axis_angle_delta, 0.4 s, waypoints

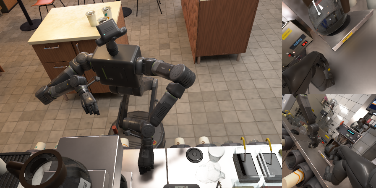R 414 14 168, 35 36 -87, 61 61 50, 12, tips 17 28 107, 18 66 108, 6 43 75, -10 40 66, -21 39 59. L 576 304 1, 0 0 -100, -100 -7 0, 11, tips 17 -29 106, 17 -65 108, 6 -43 74, -10 -40 66, -22 -39 60. Camera 1057 552 1071, -65 -27 -71, -27 96 -12

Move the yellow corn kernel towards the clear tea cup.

right position: 0.0 0.0 0.0; gripper: 1.2; thumb: 0.0 0.0 0.0; index: 0.0 0.0 -0.1; middle: 0.0 0.0 0.0; ring: 0.0 0.0 0.0; little: 0.0 0.0 0.0
left position: 0.0 0.0 -0.6; rotation: -0.19 -0.97 -0.12 0.1; gripper: 1.0; thumb: 0.0 -0.1 0.0; index: 0.0 0.2 0.0; middle: 0.0 0.0 0.0; ring: 0.0 0.0 0.0; little: 0.0 0.0 0.1
